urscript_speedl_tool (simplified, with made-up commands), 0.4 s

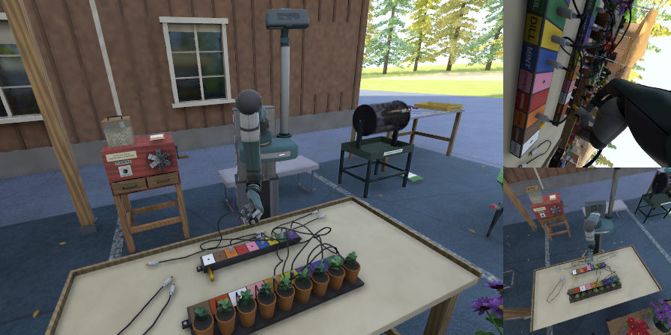R -58 565 839, -65 45 -61, 68 0 -73, 2, tips 19 34 107, 19 56 108, 7 46 62. Base. Camera 712, -2 37 93, 100 5 0

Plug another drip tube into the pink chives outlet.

speedl(in_tool([0.094, -0.008, 0.029, -0.02, 0.00, -0.01]), a=5)
rq_move(255)
set_thumb([0.000, 0.000, 0.000])
set_index([0.000, 0.000, 0.000])
set_middle([0.000, 0.000, 0.000])
set_base([0.000, 0.000, 0.000])
